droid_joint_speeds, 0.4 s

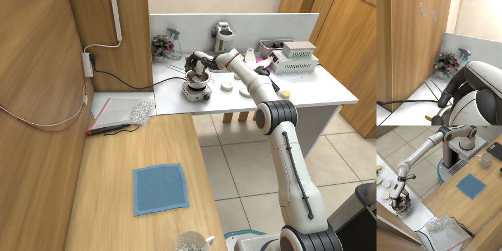R joints 90 56 44 41 42 -41, 225 -901 146, 51 -19 -84, 9 -96 28, 7, tips 24 46 154, 25 86 157, 9 63 95, -14 57 84, -31 57 76. Torso joints 348. Camera 433 153 809, -16 -70 -69, -98 17 5

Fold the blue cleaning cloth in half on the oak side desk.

[-0.04, -0.28, 0.17, -0.22, 0.06, 0.20, 0.91, 0.000, 0.004, -0.002, 0.000, 0.000, 0.000, 0.000, -0.003, 0.020, 0.000, 0.002, 0.006, 0.002, -0.002, 0.013, 0.000]
